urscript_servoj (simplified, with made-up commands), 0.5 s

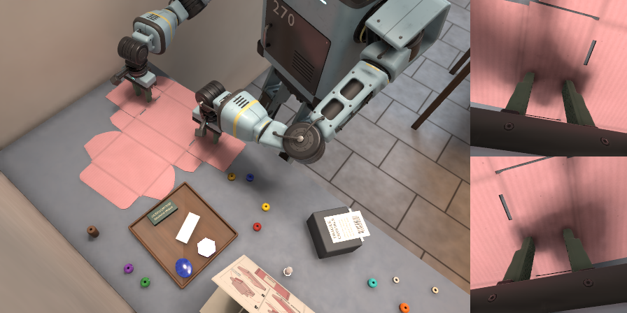R joints 40 31 -37 83 43 -94 7, 467 -288 16, 0 1 -100, 34 -94 -1, 40. L joints 64 11 -90 88 58 -83 98, 368 -6 18, 0 0 -100, 33 -94 0, 40. Torso joints 517. Base. Camera 747 522 976, -36 -37 -86, -80 59 8
right: servoj([0.6986, 0.5454, -0.6496, 1.4442, 0.7484, -1.6440, 0.1187])
right: rq_move(162)
left: servoj([1.1251, 0.1910, -1.5645, 1.5324, 1.0057, -1.4531, 1.7152])
left: rq_move(163)
set_torso([0.517])
set_base([0.000, 0.000, 0.0000])

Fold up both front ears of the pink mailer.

right: servoj([0.6952, 0.5384, -0.6532, 1.4251, 0.7402, -1.6238, 0.1137])
left: servoj([1.1157, 0.1837, -1.5687, 1.5073, 0.9955, -1.4375, 1.7040])
set_base([0.000, 0.000, -0.0001])
